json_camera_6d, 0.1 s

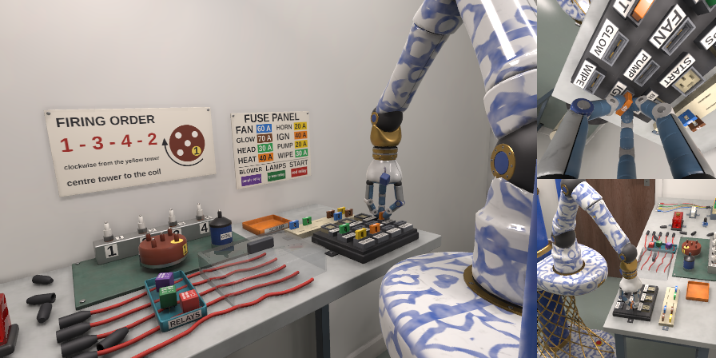R 302 93 806, 4 97 22, -65 -14 74, 0, tips 0 -10 143, 2 6 144, -7 5 143. Base. Camera 304, -6 -98 -17
{"arm": {"position": [0.302, 0.093, 0.806], "rotation": [-0.755, 0.174, -0.632, -0.655, -0.143, 0.742], "gripper": 0.000, "thumb": [0.000, -0.010, 0.143], "index": [0.002, 0.006, 0.144], "middle": [-0.007, 0.005, 0.143]}, "base": [0.000, 0.000, 0.000]}

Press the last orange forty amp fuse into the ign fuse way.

{"arm": {"position": [0.303, 0.105, 0.808], "rotation": [-0.756, 0.170, -0.632, -0.653, -0.140, 0.744], "gripper": 0.047, "thumb": [0.000, 0.020, 0.121], "index": [-0.032, -0.018, 0.104], "middle": [0.027, -0.016, 0.108]}, "base": [0.000, 0.000, 0.000]}
